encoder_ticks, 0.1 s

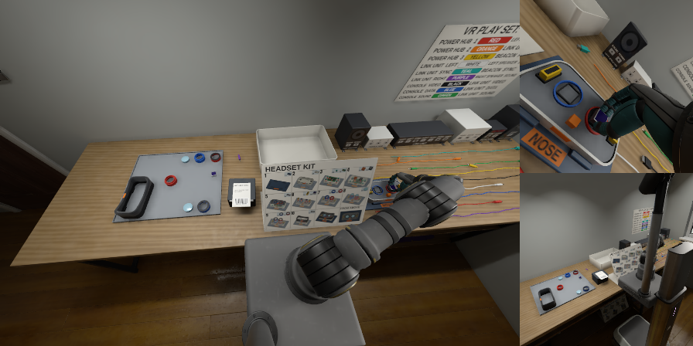R joints 68 69 0 52 45 53 -95, 368 -485 841, 1 0 -100, 100 2 1, 19, tips 12 23 104, 17 55 105, 3 55 105. Torso joints 578. Base. Head -5 55. Camera 11 151 1540, 57 -5 -82, -9 -100 0
2821,2833,2049,2644,2559,2652,965,19,12,23,104,17,55,105,3,55,105,578,0,0,2048,1990,2674

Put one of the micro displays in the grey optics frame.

2823,2834,2050,2648,2560,2648,960,4,13,37,100,17,45,102,3,50,103,578,0,0,2048,1990,2674
